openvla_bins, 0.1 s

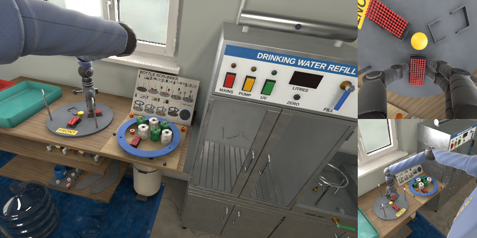R -547 -50 1213, -13 82 56, -39 -56 73, 44, tips 0 -33 176, 15 33 178, -15 33 178. Base. Camera 760, 11 -82 -57

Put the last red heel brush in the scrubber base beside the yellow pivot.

128 128 128 128 128 128 79 128 128 128 128 128 128 128 128 128 128 128 128
